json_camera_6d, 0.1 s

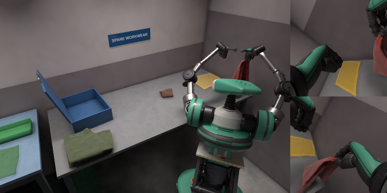R 841 -309 1574, 13 57 81, 18 -82 55, 0, tips 16 40 124, 22 54 127, 5 52 124, -13 47 122, -27 48 109. L 685 -342 1639, 23 59 78, -45 77 -45, 0, tips 14 -43 123, 22 -51 126, 4 -50 126, -12 -51 122, -27 -53 110. Base. Camera 1003, -4 -84 -55
{"right": {"position": [0.841, -0.309, 1.574], "rotation": [-0.975, -0.080, 0.209, 0.184, -0.817, 0.546], "gripper": 0.000, "thumb": [0.016, 0.040, 0.124], "index": [0.022, 0.054, 0.127], "middle": [0.005, 0.052, 0.124], "ring": [-0.013, 0.047, 0.122], "little": [-0.027, 0.048, 0.109]}, "left": {"position": [0.685, -0.342, 1.639], "rotation": [0.861, 0.249, -0.443, -0.454, 0.769, -0.450], "gripper": 0.000, "thumb": [0.014, -0.043, 0.123], "index": [0.022, -0.051, 0.126], "middle": [0.004, -0.050, 0.126], "ring": [-0.012, -0.051, 0.122], "little": [-0.027, -0.053, 0.110]}, "base": [0.000, 0.000, 0.000]}

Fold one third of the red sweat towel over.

{"right": {"position": [0.841, -0.309, 1.574], "rotation": [-0.975, -0.080, 0.208, 0.184, -0.817, 0.546], "gripper": 0.000, "thumb": [0.020, 0.071, 0.108], "index": [0.019, 0.033, 0.117], "middle": [0.005, 0.045, 0.121], "ring": [-0.012, 0.047, 0.122], "little": [-0.027, 0.048, 0.109]}, "left": {"position": [0.685, -0.342, 1.639], "rotation": [0.861, 0.249, -0.443, -0.454, 0.769, -0.450], "gripper": 0.000, "thumb": [0.015, -0.044, 0.122], "index": [0.022, -0.050, 0.126], "middle": [0.004, -0.050, 0.125], "ring": [-0.012, -0.051, 0.122], "little": [-0.027, -0.053, 0.110]}, "base": [0.000, 0.000, 0.000]}
